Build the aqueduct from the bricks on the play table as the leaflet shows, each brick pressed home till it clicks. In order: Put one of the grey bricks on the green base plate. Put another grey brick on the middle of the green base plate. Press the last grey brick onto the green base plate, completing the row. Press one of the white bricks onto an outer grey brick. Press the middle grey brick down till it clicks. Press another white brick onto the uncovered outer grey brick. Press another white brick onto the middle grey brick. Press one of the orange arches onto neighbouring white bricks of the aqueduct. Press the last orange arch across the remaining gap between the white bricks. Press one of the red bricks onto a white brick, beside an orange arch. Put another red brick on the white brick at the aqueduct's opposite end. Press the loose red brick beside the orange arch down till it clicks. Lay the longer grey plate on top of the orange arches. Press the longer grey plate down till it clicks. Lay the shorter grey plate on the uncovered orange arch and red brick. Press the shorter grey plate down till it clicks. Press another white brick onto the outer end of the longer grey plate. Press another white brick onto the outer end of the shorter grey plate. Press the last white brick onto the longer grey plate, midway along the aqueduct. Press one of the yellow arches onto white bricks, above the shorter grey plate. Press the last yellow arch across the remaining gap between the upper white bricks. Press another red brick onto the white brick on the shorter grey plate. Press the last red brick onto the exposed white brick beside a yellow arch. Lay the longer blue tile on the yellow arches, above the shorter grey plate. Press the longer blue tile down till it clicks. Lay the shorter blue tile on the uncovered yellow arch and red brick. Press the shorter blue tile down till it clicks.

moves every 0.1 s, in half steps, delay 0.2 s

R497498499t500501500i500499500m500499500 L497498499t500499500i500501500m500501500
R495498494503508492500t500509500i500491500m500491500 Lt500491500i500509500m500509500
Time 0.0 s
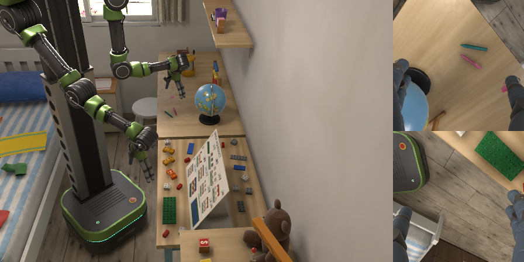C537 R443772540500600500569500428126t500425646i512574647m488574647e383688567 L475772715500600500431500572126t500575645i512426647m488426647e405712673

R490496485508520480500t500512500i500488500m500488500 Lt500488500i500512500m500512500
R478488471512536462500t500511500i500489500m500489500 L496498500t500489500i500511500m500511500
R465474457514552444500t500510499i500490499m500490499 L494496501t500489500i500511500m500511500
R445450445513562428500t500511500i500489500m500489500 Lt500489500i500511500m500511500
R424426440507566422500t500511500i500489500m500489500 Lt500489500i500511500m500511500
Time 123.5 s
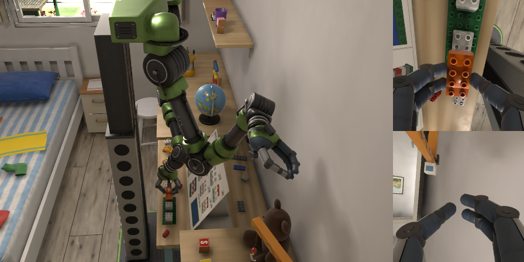C537 R563653415548530417581520554006t500488646i512511647m488511647e510713495 L475800534502600501400503493025t500522644i512479646m488479646e471720615

hold
hold
hold
L500504500
L500508500
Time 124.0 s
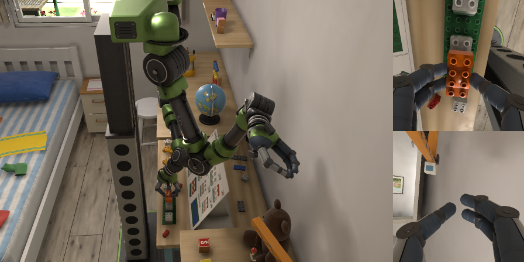C537 R562653416548530417581520554006t500488646i512511647m488511647e510713495 L475803533503600500400503495025t500522644i512479646m488479646e472719613

L499510502
L499508502
L499506502
L497506501
L497510501
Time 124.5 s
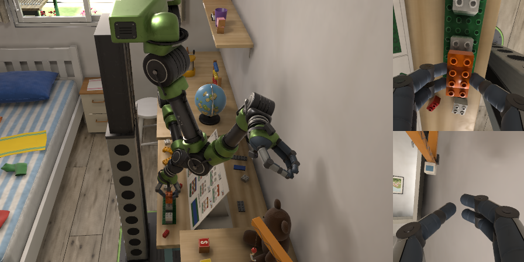C537 R562653415548530417581520554006t500488646i512511647m488511647e510713495 L475805532503600500400503495025t500522644i512479646m488479646e472719612

L497510501
L499512502
L498512504
hold
hold
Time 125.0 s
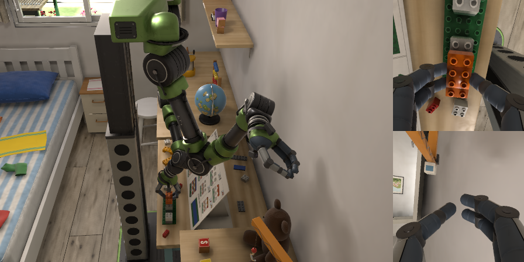C537 R562653416548530417581520554006t500488646i512511647m488511647e510713495 L475806532503600500400503495025t500521644i512479646m488479646e472719612

L498510504
L498512504
hold
L498512504
hold
Lt500478492i500521492m500520492
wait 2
L497506501t500489497i500511497m500511497
L497502501t500499500i500500501m500500501
L497500501t500501500i500498500m500499500
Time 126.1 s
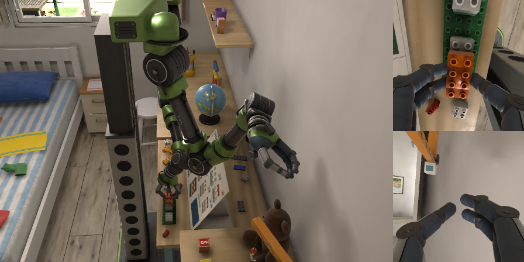C537 R562653416548530417581520554006t500488646i512511647m488511647e510713495 L475806532503600500400503495026t500522644i512479646m488479646e472719612

Lt500502500i500497500m500497500
Lt500503500i500497500m500497500
Lt500506500i500494500m500494500
Lt500506500m500494500
Lt500504501
Lt500502501i500498500
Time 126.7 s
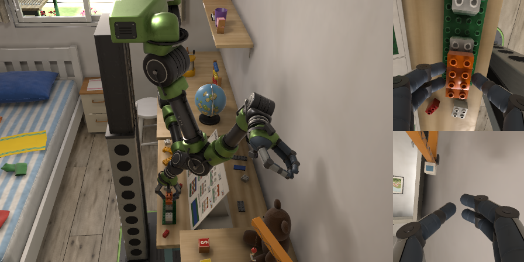C537 R562653415548530417581520554006t500488646i512511647m488511647e510713495 L475807532503600500400503495034t500526644i512475646m488475646e472719611

L499494502
L499482502i500499500
L499464506
L502448514500498500500
L508444541500490500500
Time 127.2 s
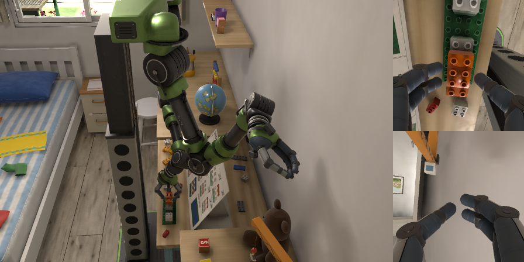C537 R562653415548530417581520554006t500488646i512511647m488511647e510713495 L475805532503600500400503495043t500531645i512471646m488470646e472719612

L519452581500480500500
L528466620500470500500
L535476644500464500500
L538482657500460500500
L540484658500460500500
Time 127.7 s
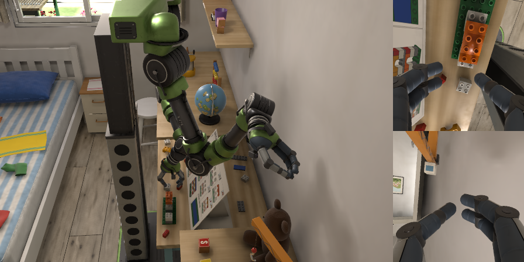C537 R562653415548530417581520554006t500488646i512511647m488511647e510713495 L479796545502600500401502484043t500531645i512470646m488470646e469720625

L540486656500460500500
L539488649500462500500
L536492636503464499500
L534494622503468499500
L530494605503472499500
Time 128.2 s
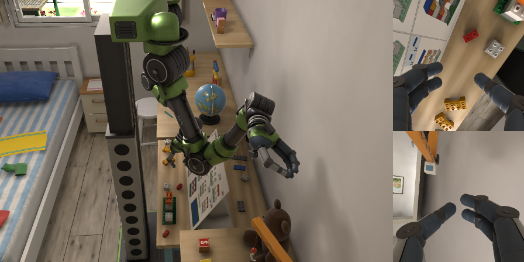C537 R562653416548530417581520554006t500488646i512511647m488511647e510713495 L487792577501600499410501457043t500531645i512470646m488470646e451715647

L527496593501476498500
L529496587501476498500
L534498592503474499500
L539500594502472501500
L545504590502472501500
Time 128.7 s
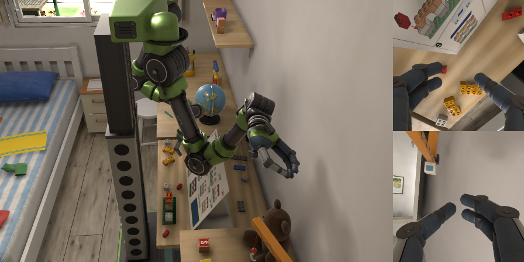C537 R562653416548530417581520554006t500488646i512511647m488511647e510713495 L493791596501600500418501442043t500531645i512470646m488470646e431710640

L548508580502476501500
L547510567503478499500
L550512555503482499500
L550512546500482500500
L560518546500480500500
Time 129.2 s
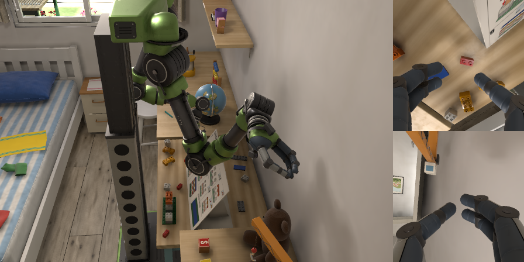C537 R562653415548530417581520554006t500488646i512511647m488511647e510713495 L503792614501600500432501427043t500531645i512470646m488470646e431712621

L574524550500474500500
L590532564500464500500
L605538579500448500500
L602544591500438500500
L585546594500434500500
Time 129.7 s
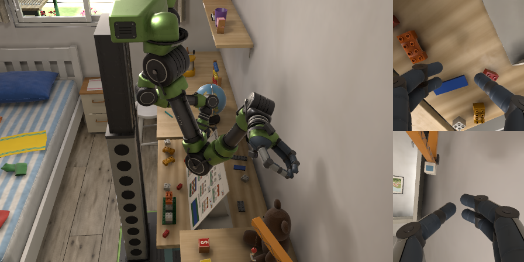C537 R562653416548530417581520554006t500488646i512511647m488511647e510713495 L517797624500600500446500416043t500531645i512470646m488470646e445716617

L557544580500444500500
L532542556501462498500
L513532530501478498500
L503520512
hold
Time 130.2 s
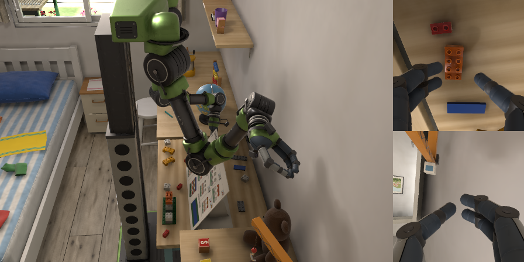C537 R563653416548530417581521554006t500488646i512511647m488511647e510713495 L532806640500600499482499402043t500531645i512470646m488470646e463720620

hold
hold
hold
L497518503
L496536505
L496548505
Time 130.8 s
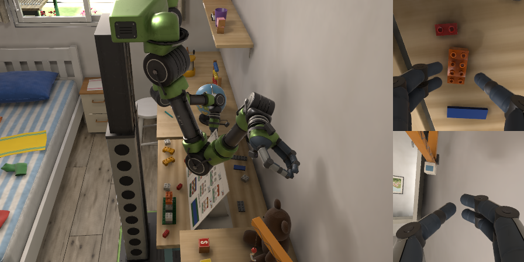C537 R563653416548530417581520554006t500488646i512511647m488511647e510713495 L532808641500600500484500401043t500531645i512470646m488470646e464720620

L497546503t500496500i500504500m500503500
L498534504502500501500t500489500i500511500m500511500
L499520502t500493498i500505499m500505499
Lt500498500i500502500m500501500
Lt500501500m500500501
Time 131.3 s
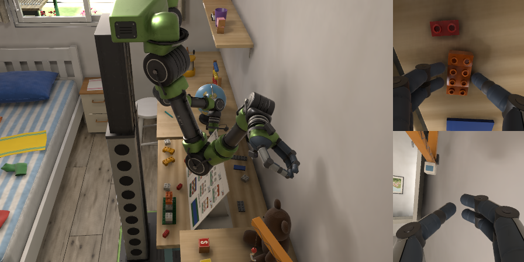C537 R563653416548530417581520554006t500488646i512511647m488511647e510713495 L532816641500600500484500401031t500524646i512476646m488476646e468720622

Lt500490497i500508498m500508498
L497500501t500478492i500517495m500517495
Lt500472487i500522492m500521492
Lt500475488
Lt500476489i500522492m500521492
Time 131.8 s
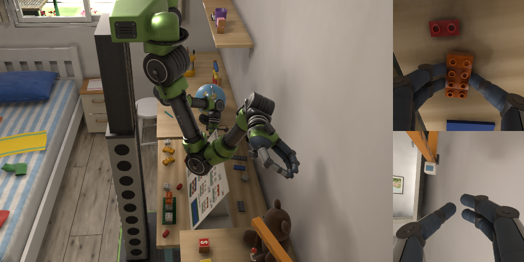C537 R562653416548530417581520554006t500488646i512511647m488511647e510713495 L532817641500600501484501401026t500521644i512478646m488477646e468720622

hold
L498496499m500522492
L498490499
L498478499
L496462498498502499500
L484448486500516500500
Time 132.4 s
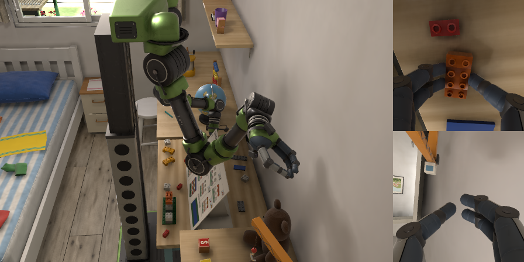C537 R562653416548530417581520554006t500488646i512511647m488511647e510713495 L532817641500600501484501401025t500520643i512478646m488477646e468720622

L461438465500540500500
L433438438500566500500
L408440416500582500500
L398448409500580500500
L398456415500568500500
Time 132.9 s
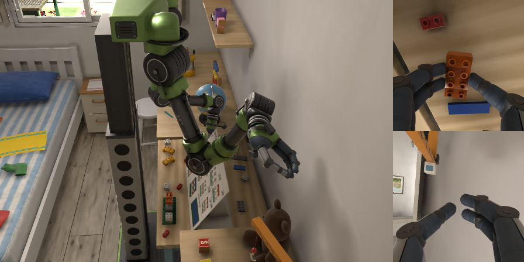C537 R563653416548530417581521554006t500488646i512511647m488511647e510713495 L527807637500600501467501406025t500520643i512478646m488477646e460719618

L413464431500550500500
L428472444500534500500
L444478453500522500500
L450482456498516499500
L451484452498514499500
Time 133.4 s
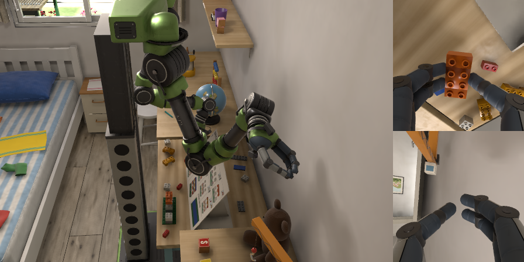C537 R562653415548530417581520554006t500488646i512511647m488511647e510713495 L508798620501600501429502430025t500520643i512478646m488477646e440715618

L449484447498514499500
L452486440500514500500
L454486436500514500500
L460488432498516499500
L465490426498516499500
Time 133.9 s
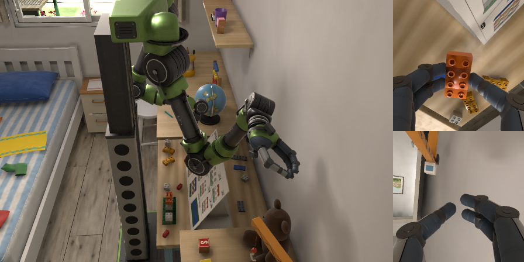C537 R562653416548530417581520554006t500488646i512511647m488511647e510713495 L499794610502600501422502438025t500520643i512478646m488477646e430711626

L470494419498516499500
L472496409498518499500
L475496399498520499500
L477496385498522499500
L477498369498524499500
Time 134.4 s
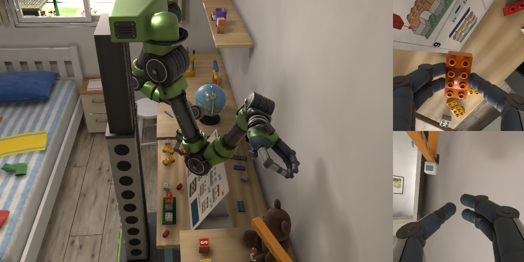C537 R562653416548530417581520554006t500488646i512511647m488511647e510713495 L492793594502600501415503447025t500520643i512478646m488477646e434711643

L474500355498526499500
L472500346497528501500t500477490i500523491
L468500339497530501500
L467500337500530500500
L467504337498528499500
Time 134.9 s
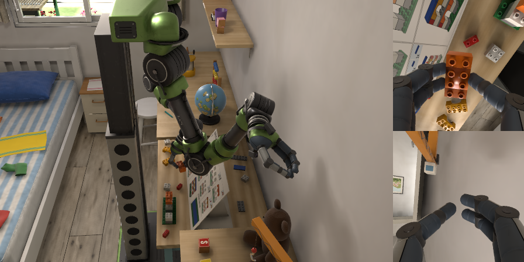C537 R563653416548530417581521554006t500488646i512511647m488511647e510713495 L487793568503600501407503463025t500520644i512478646m488477646e456716644

L467508337498528499500
L468514339498528499500
L468522350498526499500
L470530371498524499500
L473538403498518499500
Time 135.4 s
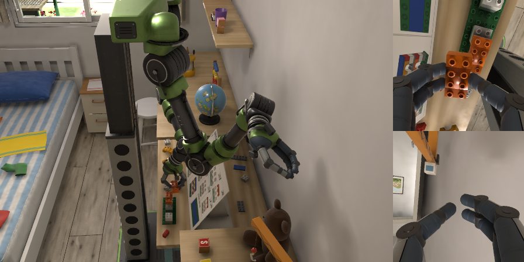C537 R562653415548530417581520554006t500488646i512511647m488511647e510713495 L480794535504600500402504483025t500520644i512478646m488477646e471720619

L477544437498512499500
L483538469
L490524489499504502500
hold
hold
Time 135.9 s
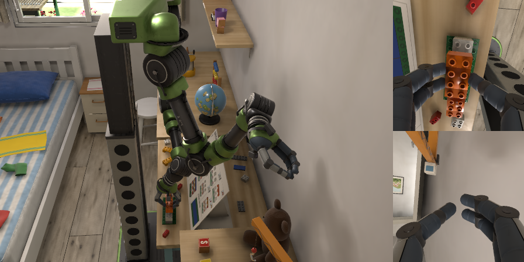C537 R562653415548530417581520554006t500488646i512511647m488511647e510713495 L476801516505600500400505494025t500520644i512478646m488477646e475716596

hold
hold
L500504504499498497500
L499508508
L498510510
L499508508
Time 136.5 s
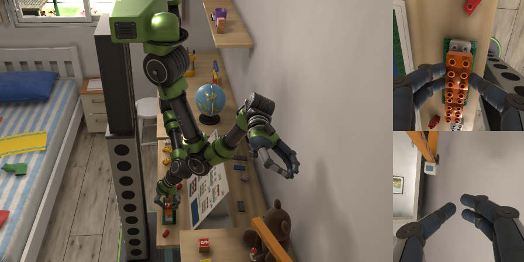C537 R562653415548530417581520554006t500488646i512511647m488511647e510713495 L475803515504600499400504496025t500520644i512478646m488477646e475715595

L498508505
L498508504t500478491
L498508504
L498510504
L498512504
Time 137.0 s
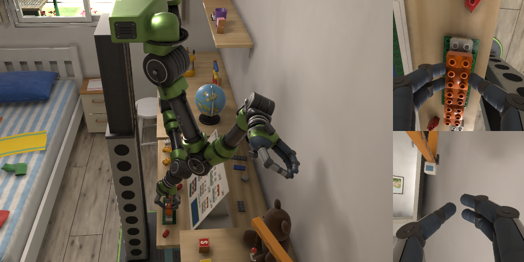C537 R562653416548530417581520554006t500488646i512511647m488511647e510713495 L475805516505600499400505495025t500520644i512478646m488477646e475716596

L498514504
hold
hold
Lt500476489i500521493m500521493
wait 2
L499504502
L499496502
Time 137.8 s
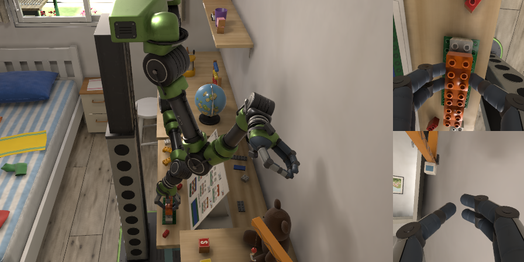C537 R562653416548530417581520554006t500488646i512511647m488511647e510713495 L475806516505600499400505495025t500520643i512478645m488478646e475716595

hold
L499498502498500499500
L497502503
L497506503
L497510503
L498512504
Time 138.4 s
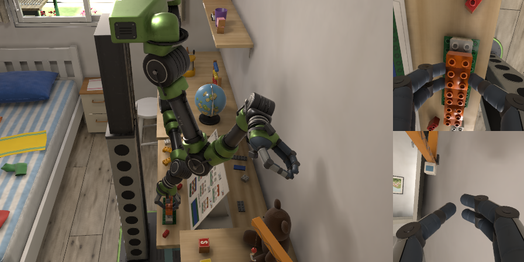C537 R562653415548530417581520554006t500488646i512511647m488511647e510713495 L475805516505600499400505495025t500520643i512477646m488477646e475716596

L498514504
L498514504
hold
hold
hold
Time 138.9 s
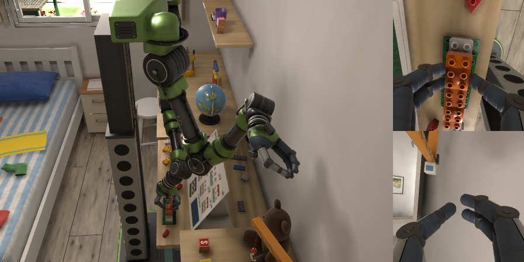C537 R562653416548530417581520554006t500488646i512511647m488511647e510713495 L475807516505600498400505495025t500520643i512477646m488477646e475716595

L498512504
hold
hold
L498512504
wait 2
L499506502t500482493i500516495m500516495
L499502502t500494498i500506499m500506499
Lt500501500i500499500m500499500
L497502501t500502500i500498500m500498500
L497502501t500503500i500497500m500497500
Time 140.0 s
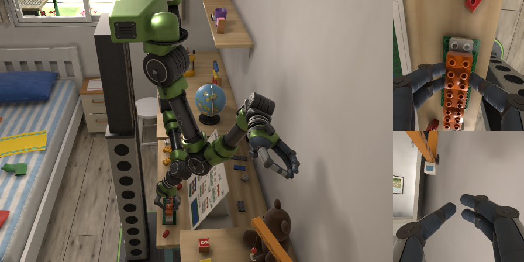C537 R562653416548530417581520554006t500488646i512511647m488511647e510713495 L475807516505600498400505495027t500521643i512477646m488477646e475716595

Lt500503500i500496500m500496500
Lt500506501i500495500m500496500
Lt500506501
L499492502t500505501
L499480502t500503501
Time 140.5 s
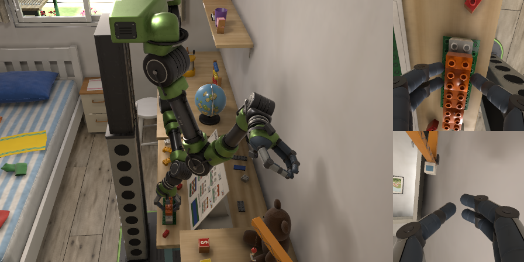C537 R562653415548530417581520554006t500488646i512511647m488511647e510713495 L475807515505600498400505495037t500526644i512472646m488472646e475716595

L500464504500498500500t500503501m500499500
L500446509500494500500
L506444536500474500500
L513456576501444503500
L520474618501416503500
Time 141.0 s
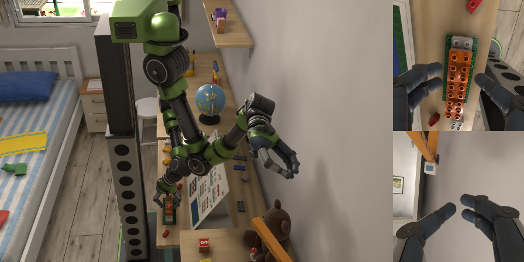C537 R562653415548530417581520554006t500488646i512511647m488511647e510713495 L475802516505600498400505494044t500531645i512470646m488470646e474716598

L526486645500398504500
L530500655498388504500
L530516655498384505500
L528534644497390503500
L525548622497406503500
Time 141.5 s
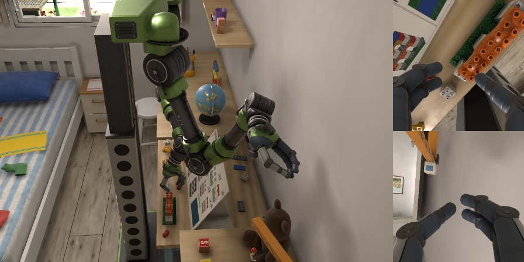C537 R563653416548530417581520554006t500488646i512511647m488511647e510713495 L480796537503600501418503443044t500531645i512470646m488470646e468720627

L519554591497430501500
L510554557498456499500
L505542528500478500500
L501526513
hold
